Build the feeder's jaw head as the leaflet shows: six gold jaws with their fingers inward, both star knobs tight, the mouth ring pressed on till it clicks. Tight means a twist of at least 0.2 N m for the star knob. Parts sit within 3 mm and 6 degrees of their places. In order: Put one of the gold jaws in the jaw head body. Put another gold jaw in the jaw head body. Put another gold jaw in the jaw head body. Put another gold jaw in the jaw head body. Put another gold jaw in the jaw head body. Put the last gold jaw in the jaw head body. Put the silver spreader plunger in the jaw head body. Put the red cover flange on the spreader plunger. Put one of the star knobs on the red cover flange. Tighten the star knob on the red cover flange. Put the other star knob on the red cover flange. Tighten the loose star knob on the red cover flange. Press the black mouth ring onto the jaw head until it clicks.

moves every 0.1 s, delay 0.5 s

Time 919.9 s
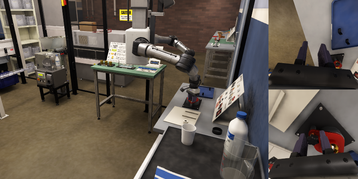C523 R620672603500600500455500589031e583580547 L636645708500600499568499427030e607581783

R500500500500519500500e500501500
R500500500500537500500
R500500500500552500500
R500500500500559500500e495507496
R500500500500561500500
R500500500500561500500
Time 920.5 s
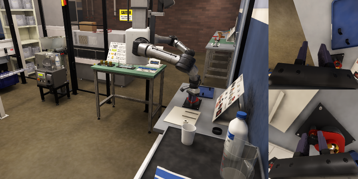C523 R620672603500600500459500591024e583581547 L636645708500600499568499427030e607581783

R500500501500562500500
R500500501500561500500e495508497
R500500501500562500500
R500500501500561500500
R500500501500561500500
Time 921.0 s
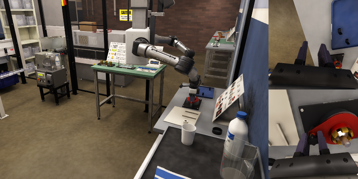C523 R620672603500600500546500589024e581584545 L636645708500600499568499427030e607581783

R500500501500562500500e494511498
R501500501500562500500
R501500501500561500500e495509499
R501500501500561500500
R501500501500561500500
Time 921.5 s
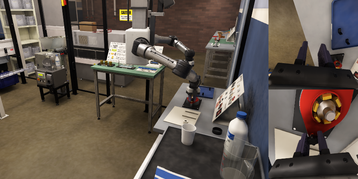C523 R620672603500600500600500497024e577590543 L636645708500600499568499427030e607581783

R501500501500562500500e494511499
R501500500500562500500
R501500500500562500500
R501500500500562500500e494511500
R501500500500561500500
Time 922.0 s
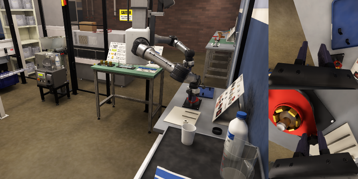C523 R620673603500600500541500409024e574595543 L636645708500600499568499427030e607581783

R501500500500561500500
R501500500500559500500e494512501
R501500499500545500500
R501500499500528500500
R501500499500514500500
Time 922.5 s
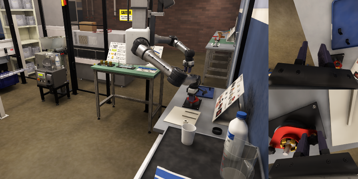C523 R620673603500600500435500424024e571602542 L636645709500600499568499427030e607581783

hold
hold
R500500499500500500510
hold
hold
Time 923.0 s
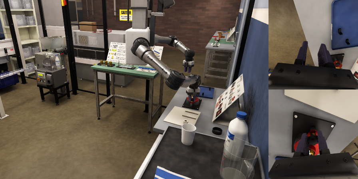C523 R620673603500600500400500502024e568607543 L636645709500600499568499427030e607581783

hold
hold
R500500501
R500500501500498500500
R500500500500491500500
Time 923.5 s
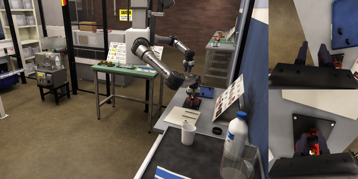C523 R620673603500600500400500507028e568608543 L636645709500600499568499427030e607581783

R500500500500481500500
R500500500500464500500e505490499
R500500500500448500500
R501499500500441500500
R500500500500439500500e507487499
R500500500500438500500
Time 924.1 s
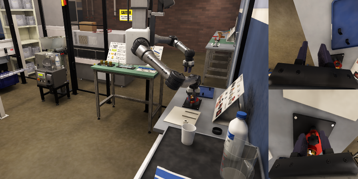C523 R620673603500600500400500501034e568607543 L636645709500600499568499427030e607581783

R500500500500439500500
R500500500500438500500e507487500
R499500500500438500500
R500499500500438500500
R500500500500439500500e507488502
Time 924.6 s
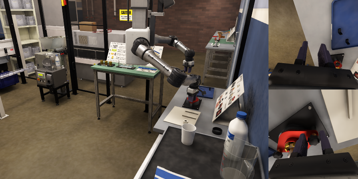C523 R620673603500600500437500423034e571602542 L636645709500600499568499427030e607581783

R500500500500439500500
R501499500500439500500
R500500500500439500500
R500500500500439500500e507488503
R500500500499439500500
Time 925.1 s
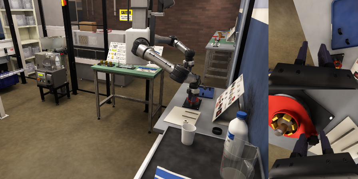C523 R620672603500600500543500410034e574596542 L636645708500600499568499427030e607581783

R501500500500438500500
R500500500500438500500e506489503
R499500500500439500500
R500499500500438500500
R500500500500439500500e506489504
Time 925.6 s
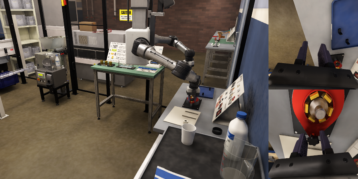C523 R620673603500600500600500498034e578590543 L636645709500600499568499427030e607581783

R500500500500439500500
R500500500500441500500
R500500500500454500500
R500500500500471500500
R500500500500487500500
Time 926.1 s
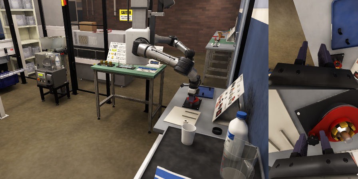C523 R620673603500600500544500590034e581584545 L636645708500600499568499427030e607581783

hold
R500500500
hold
R500500500500500500466
hold
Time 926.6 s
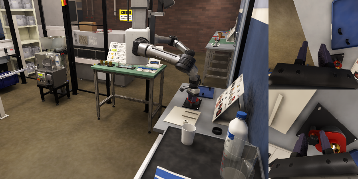C523 R620673603500600500458500591034e583580547 L636645709500600499568499427030e607581783

hold
hold
hold
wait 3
R500500500500502500500
R500500500500508500500
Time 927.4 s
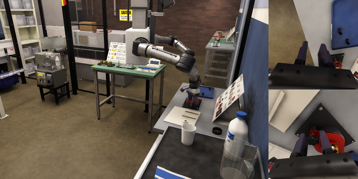C523 R620673603500600500455500589031e583580547 L636645708500600499568499427030e607581783

R500500500500518500500e500501500
R500500500500536500500
R500500500500552500500
R500500500500560500500e495507496
R500500500500562500500
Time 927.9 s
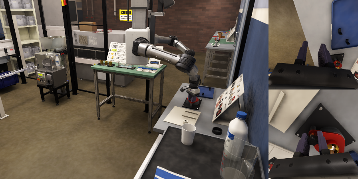C523 R620673603500600500457500590024e583580547 L636645708500600499568499427030e607581783

R500500500500562500500
R500500500500561500500
R500500500500561500500e495508497
R500500500500561500500
R500500500500562500500
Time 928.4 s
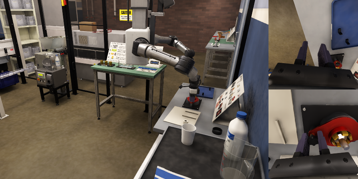C523 R620673603500600500536500593024e581583546 L636645709500600499568499427030e607581783

R500500500500562500500
R500500500500562500500e494511498
R500500500500562500500
R501500500500562500500
R501500500500561500500e495510499
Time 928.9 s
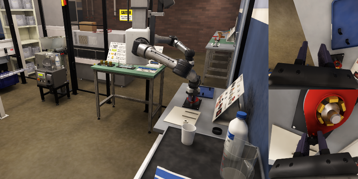C523 R620673603500600500600500509024e578588544 L636645709500600499568499427030e607581783

R501500500500561500500
R501500500500562500500
R501500500500562500500e494511500
R501500500500562500500
R501500500500562500500
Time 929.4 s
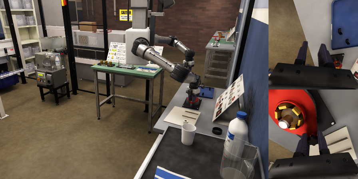C523 R620673603500600500550500414024e575595543 L636645709500600499568499427030e607581783

R501500500500561500500e495511501
R501500500500561500500
R501500500500559500500
R501500500500545500500
R500500500500528500500
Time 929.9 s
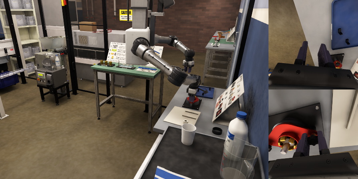C523 R620673603500600500444500417024e572601542 L636645709500600499568499427030e607581783

R500500500500513500500e500500500
hold
hold
R500500500500500500510
hold
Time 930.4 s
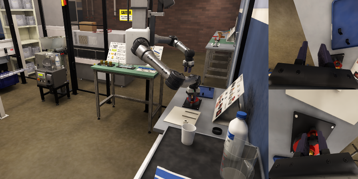C523 R620673603500600500400500499024e568607543 L636645709500600499568499427030e607581783

hold
hold
R500500500500499500500
R500500500500492500500
R500500500500481500500
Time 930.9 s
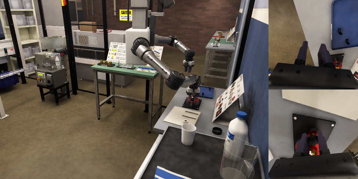C523 R620673603500600500400500506025e568607543 L636645709500600499568499427030e607581783

R500500500500463500500
R500500500500448500500e507488499
R501499500500441500500
R501499500500439500500
R500500500500438500500e507487500
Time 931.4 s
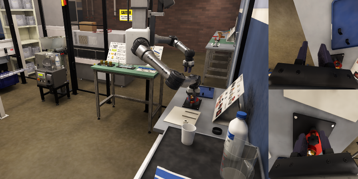C523 R620673603500600500400500498034e568607543 L636645709500600499568499427030e607581783

R500500500500439500500
R500500500500439500500
R500500500500438500500e507488501
R500500500500439500500
R500500500500439500500
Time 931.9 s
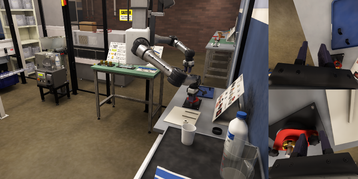C523 R620673603500600500446500416034e571602542 L636645708500600499568499427030e607581783

R499500500500438500500e507488502
R500500500500438500500
R501499500499439500500
R500500500500439500500e507490504
R500500500500438500500
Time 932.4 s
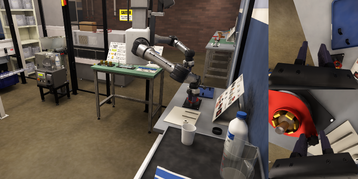C523 R620673603500600500552500414034e574595543 L636645708500600499568499427030e607581783

R500500500500438500500
R500500500500439500500e507489504
R500500500500439500500
R500499500500439500500
R500500500500439500500e506489504
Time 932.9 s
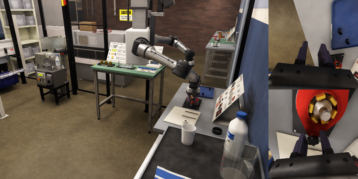C523 R620673603500600500600500510034e578590544 L636645709500600499568499427030e607581783

R500500500500439500500
R500500500500441500500
R500500500500455500500
R500500500500472500500
R500499500500487500500
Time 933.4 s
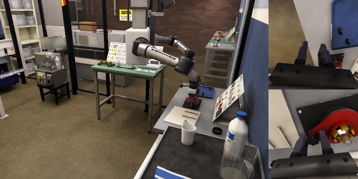C523 R620673603500600500534500594034e581584545 L636645708500600499568499427030e607581783

hold
hold
R500500500500500500500
hold
R500500500500500500466
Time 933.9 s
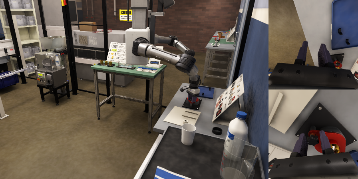C523 R620673603500600500457500590034e583580547 L636645709500600499568499427030e607581783

hold
hold
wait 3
R500500500500501500500
R500500500500508500500
R500500500500519500500e499501499
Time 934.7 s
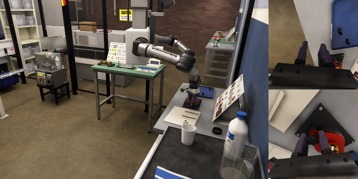C523 R620673603500600500455500589026e583580547 L636645708500600499568499427030e607581783

R500500500500537500500
R500500500500552500500
R500500500500560500500e495508496
R500500500500561500500
R500500500500561500500
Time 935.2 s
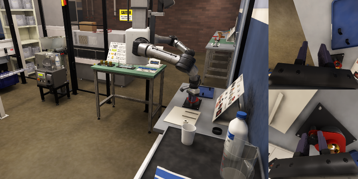C523 R620673603500600500463500593024e583580547 L636645708500600499568499427030e607581783

R500500500500562500500e494509496
R500501500500562500500
R500501500500561500500
R500501501500561500500e494510497
R500501501500562500500
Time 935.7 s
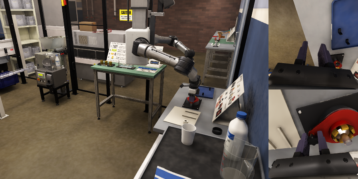C523 R620673603500600500556500583024e581584545 L636645708500600499568499427030e607581783

R500501501500562500500
R500501500500561500500e494511498
R501501500500561500500
R501501500500561500500
R501501500500561500500e495511500
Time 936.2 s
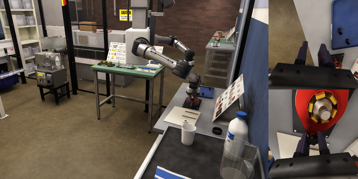C523 R620673603500600500599500485024e578590544 L636645708500600499568499427030e607581783

R501501500500562500500
R501501500500562500500
R501501500500561500500e494512500
R501501500500561500500
R501501500500561500500
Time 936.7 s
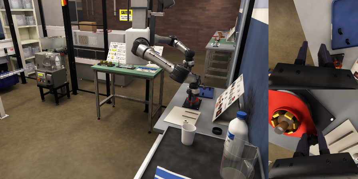C523 R620673603500600500530500405024e574596543 L636645709500600499568499427030e607581783

R501501500500561500500e494512501
R501501500500559500500
R501501499500545500500
R500501499500528500500
R500501499500514500500
